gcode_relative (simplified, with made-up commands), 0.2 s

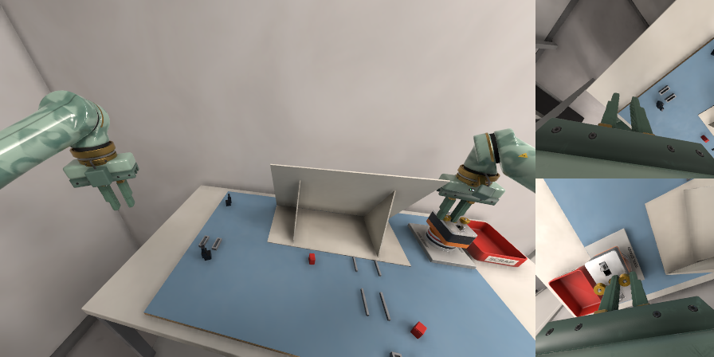R 488 -584 132, 0 0 -100, 51 86 0, 19. L 576 298 209, 0 0 -100, 25 -97 0, 20. Base. Head -8 31. Camera 177 -13 493, 85 -12 -52, -14 -99 0

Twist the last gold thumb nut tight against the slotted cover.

T1 G91 G1 X0.0 Y0.0 Z0.0 A0.0 B-0.1 C-0.7 S0.0
